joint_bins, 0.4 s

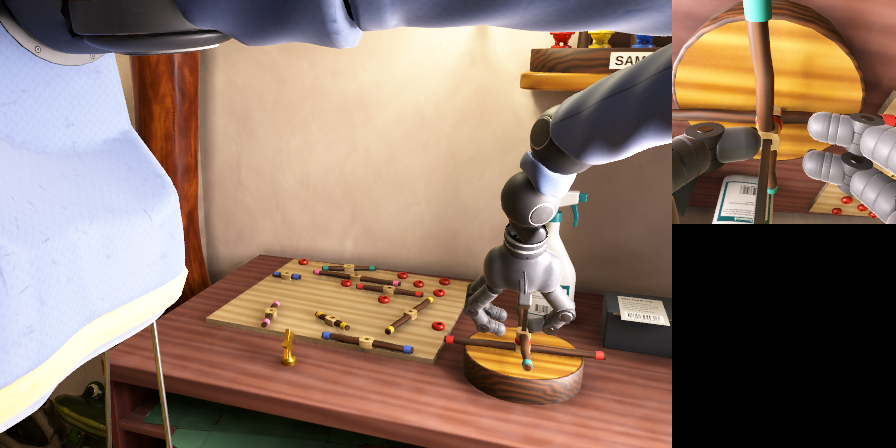R joints 96 79 -122 125 -44 -26 26, 622 -454 96, 42 8 -91, -17 99 1, 31, tips 0 -28 158, 15 26 160, -15 25 160. Torso joints 772. Base. Camera -331 -591 524, 87 42 -27, 43 -90 0

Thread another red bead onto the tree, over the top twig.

119 90 139 135 99 108 194 51 128 128 128 128 128 128 128 128 128 130 128 128 128
